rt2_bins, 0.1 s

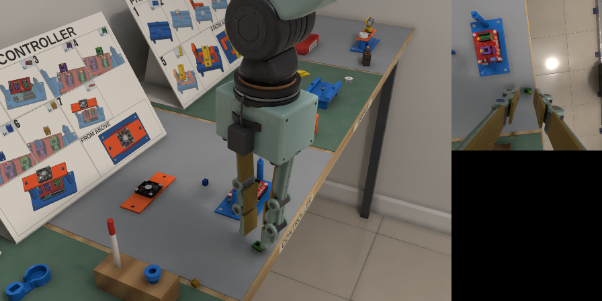R 906 -199 53, 2 -1 -100, -96 27 -2, 33. Camera 661 365 587, 40 -74 -54, -88 -47 -1

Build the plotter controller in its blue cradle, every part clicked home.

0 128 128 128 128 129 127 208
